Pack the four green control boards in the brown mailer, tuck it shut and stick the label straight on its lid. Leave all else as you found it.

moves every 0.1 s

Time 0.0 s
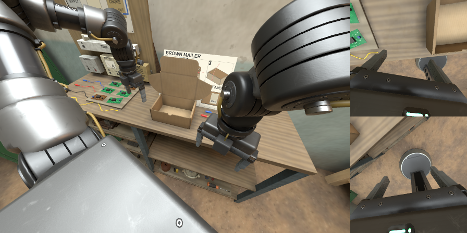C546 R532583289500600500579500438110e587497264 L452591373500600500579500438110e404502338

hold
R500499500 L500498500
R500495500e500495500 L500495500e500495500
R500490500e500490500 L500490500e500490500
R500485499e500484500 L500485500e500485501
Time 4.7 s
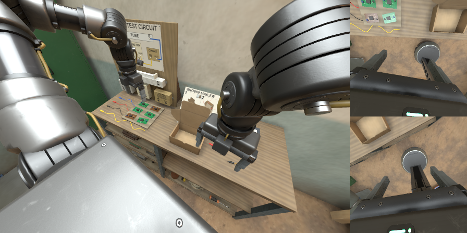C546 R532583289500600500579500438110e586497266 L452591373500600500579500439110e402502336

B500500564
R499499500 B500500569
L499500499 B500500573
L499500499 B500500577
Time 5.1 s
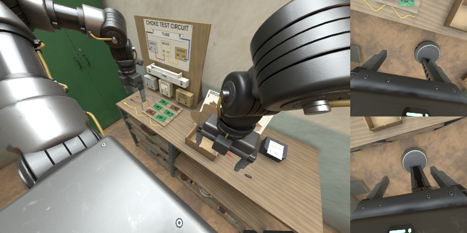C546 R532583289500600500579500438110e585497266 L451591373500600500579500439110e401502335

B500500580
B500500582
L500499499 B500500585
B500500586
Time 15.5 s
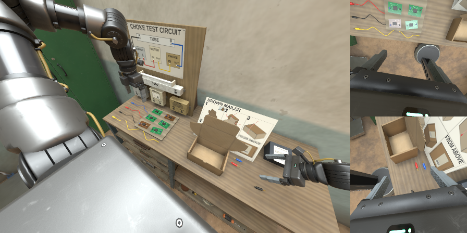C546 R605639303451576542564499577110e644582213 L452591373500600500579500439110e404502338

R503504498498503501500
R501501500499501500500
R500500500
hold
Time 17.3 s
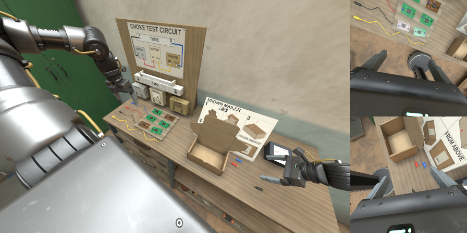C546 R606640302451577542565500576110e644582212 L435604379510599508593494463110e387515332

L482538504501488495500e477539495
L488543502500489495500e481542498
L496546501500490495500e486545501
L503548500499491495500e491544504
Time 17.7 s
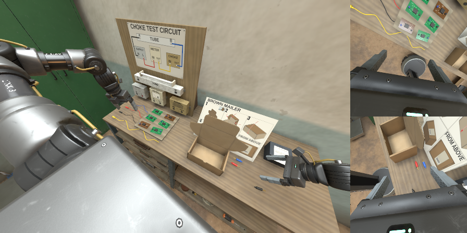C546 R606640302451577542565500576110e644582212 L431621379516598510596487477110e380531331

R500500500 L511549500499493496500e496547508
L517548500499495497500e502544512
L524546500500497498500e509542517
L528542500
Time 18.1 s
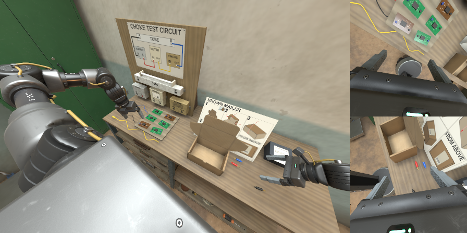C546 R606640302451577542565500576110e644582212 L438639379519598509597483484110e380549335

L532537502501500501500
L533533503502501502500e521531522
L533527505503503502500e525522523
L531520508504504503500e526511523
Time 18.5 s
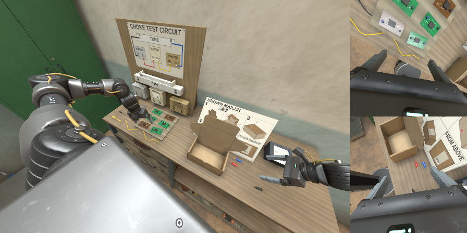C546 R606640302451577542565500576110e644582212 L450652381517598511597485481110e388561343

L529516508505504504500e526507522
L526512509505504504500e526506520
L523508510506504505500e524503518
L519505511506504505500e522500516
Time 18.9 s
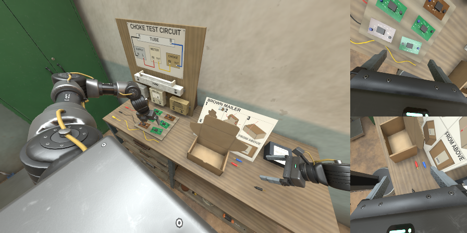C546 R606640302451577542565500576110e644582212 L459656384513598516597491475110e399563351

L515502511506503504500e521497514
L512500510505503503500e517496511
L509499509504502503500e514496509
L506499507503502503500e512497507
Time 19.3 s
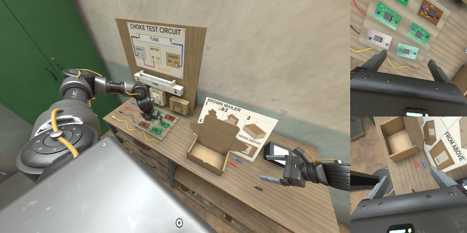C546 R606640302451577542565500576110e644582212 L465656389509597523596499471110e406562356

L504499505
hold
L500499500501500500500
hold
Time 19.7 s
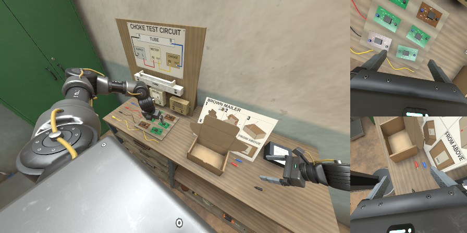C546 R606640302451577542565500576110e644582212 L466656390508597525595500470110e408562357

hold
hold
L500515500500501500497
L500531500500501500494
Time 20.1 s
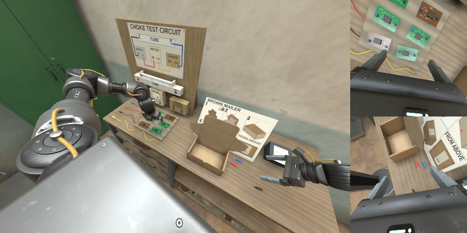C546 R606640302451577542565500576110e644582212 L465660390508597525595500470110e408562357

L500545499499502500500
L500548500500502500495
L500543499
L500533499e510514502
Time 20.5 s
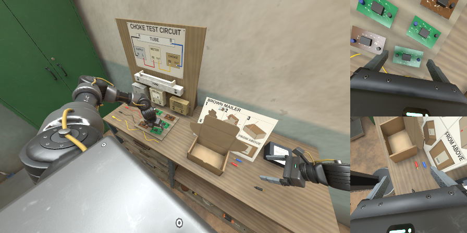C546 R606640302451577542565500576110e644582212 L466675389508597524595500468103e412571358

L500525499
L500519500
L500512500
hold
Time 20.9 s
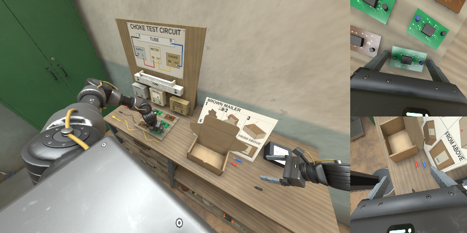C546 R606640302451577542565500576110e644582212 L466684389508597524595500468103e415574358

hold
L500499499500500499477
hold
hold
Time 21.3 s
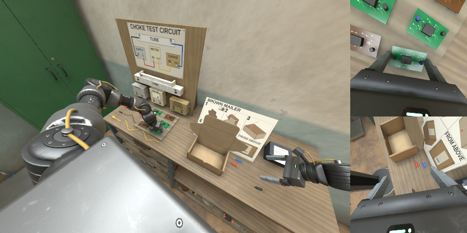C546 R606640302451577542565500576110e644582212 L466684389509597524595500468089e415574358

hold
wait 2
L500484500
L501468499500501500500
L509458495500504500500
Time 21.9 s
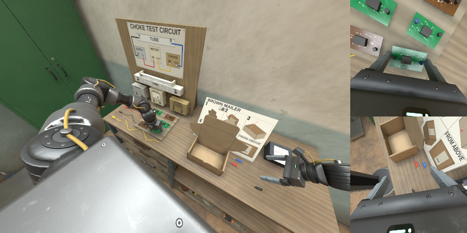C546 R606640302451577542565500576110e644582212 L466678389509596525595499467089e413571358

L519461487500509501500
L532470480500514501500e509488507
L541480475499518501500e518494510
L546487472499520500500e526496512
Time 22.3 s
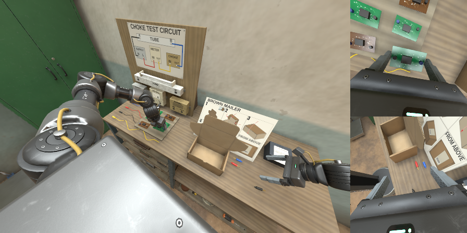C546 R606640302451577542565500576110e644582212 L474666384512596524589500455089e415567360

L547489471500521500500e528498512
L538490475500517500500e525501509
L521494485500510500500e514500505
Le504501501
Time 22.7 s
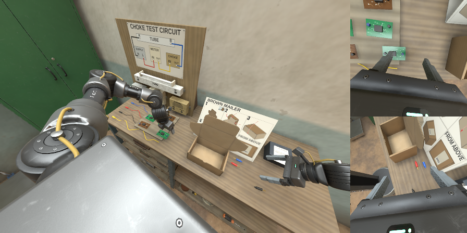C546 R606640302451577542565500576110e643582212 L490662374517597520576500435080e423567363

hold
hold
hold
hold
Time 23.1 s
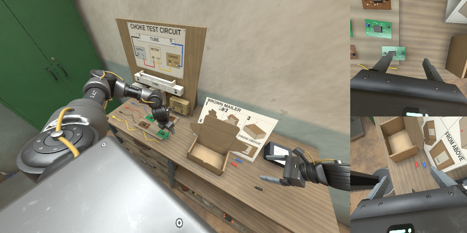C546 R606640302451577542565500576110e644582212 L491662373517597519575500434080e424567363

L493504504500496500523
L486509509499492501500
L478515513498489501500
L476516514498488501500
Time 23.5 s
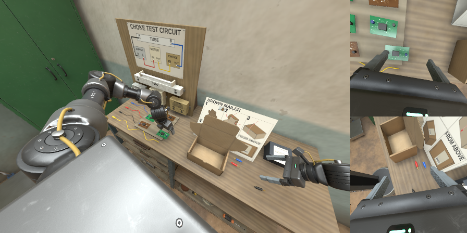C546 R606640302451577542565500576110e643582212 L486665376515597520580500440103e422568363

L477515513498489501500
L484511510499491501500
L491506505
hold
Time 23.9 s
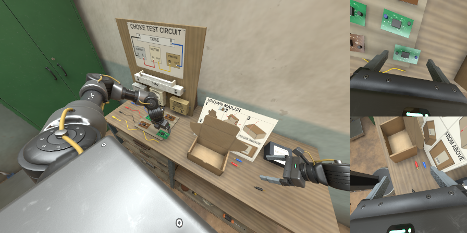C546 R606640302451577542565500576110e644582212 L480670380511597519587500451103e419569361

L499500500
hold
hold
L499512500
L499523500500502500500
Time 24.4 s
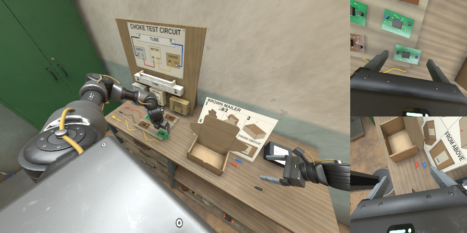C546 R606640302451577542565500576110e644582212 L479671381511597520587500450103e419570361

L499528500
L500524500
L501520500e508508501
L500517500
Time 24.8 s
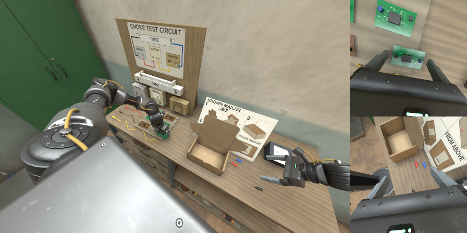C546 R606640302451577542565500576110e644582212 L479680380511598519586500449103e422575361

L500510500
hold
hold
L500500500500500500477
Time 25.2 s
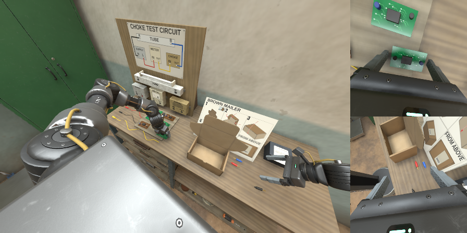C546 R606640302451577542565500576110e644582212 L479684381511597519586500449103e423576361

hold
hold
hold
hold
hold
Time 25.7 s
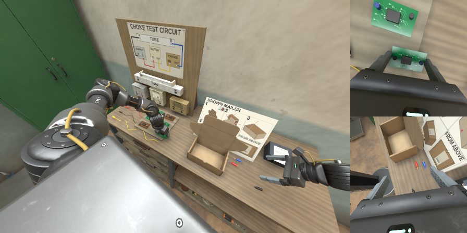C546 R606640302451577542565500576110e644582212 L479684381511597519586500449089e423576361

L500482499
L502465498500501500500
L511456494500505500500
L521459487500510500500
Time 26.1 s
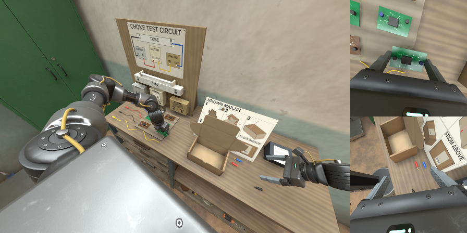C546 R606640302451577542565500576110e644582212 L480673380512597519585500447089e420571361

L534467479500515500500
L543476474500519501500e529492511
L549481471500521501500e538492513
L549483471500521500500
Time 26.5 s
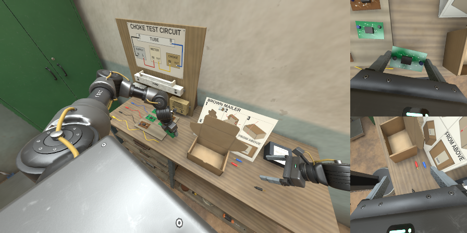C546 R606640302451577542565500576110e643582212 L498662369516597516568500426089e429567365

L549485470499520500500
L550487470500517500500
L552490472500508500500
L554494473500499500500e563500502
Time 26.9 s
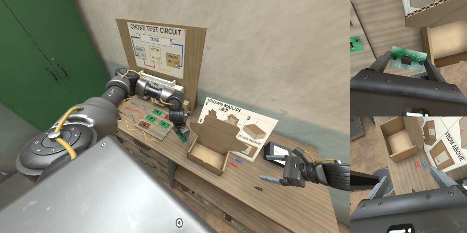C546 R606640302451577542565500576110e644582212 L518657358519597512554500416089e448567368

L556496473500494500500
L557497473500493500500
L556498474500494500500
L555501475500493500500
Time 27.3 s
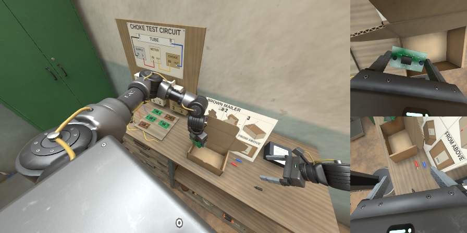C546 R606640302451577542565500576110e643582212 L539656348518597514561500421089e473568366

L550514478500491500500e558511480
L542529482500489500500e548520478
L527545491500488500500e532530479
L513554499501488499500e516537482
